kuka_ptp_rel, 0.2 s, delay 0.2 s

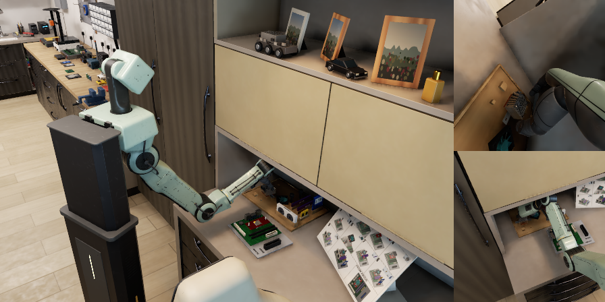R joints 23 31 82 37 -78 -90, 764 -161 87, 49 -23 -84, 49 87 5, 47, tips 20 11 149, 19 102 150, 7 52 89, -13 48 80. Torso joints 552. Base. Camera -702 -895 1148, 73 49 -47, 56 -83 1

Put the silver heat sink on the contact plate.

PTP_REL {A1 -0.40, A2 0.51, A3 -1.78, A4 -0.47, A5 0.95, A6 -0.07}
GRIP(47.7)
